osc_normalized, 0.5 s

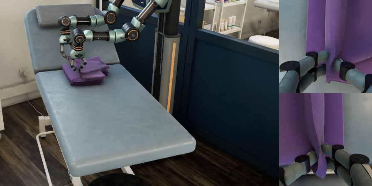R 578 -112 101, 0 26 -97, 100 -1 0, 3, tips 0 -19 144, 12 0 146, -12 2 146. L 578 110 101, 0 -26 -96, -100 0 0, 2, tips 0 18 144, 12 -1 146, -12 -2 145. Base. Camera 1102 2074 913, -40 -81 -43, -91 42 5

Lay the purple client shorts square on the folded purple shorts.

[0.026, 0.001, -0.071, 0.000, 0.000, 0.000, 0.99, 0.000, 0.000, 0.000, 0.000, 0.000, 0.000, 0.000, 0.000, 0.000, 0.027, -0.001, -0.077, 0.000, 0.000, 0.000, 0.99, 0.000, 0.000, 0.000, 0.000, 0.000, 0.000, 0.000, 0.000, 0.000, 0.000, 0.000, 0.000]
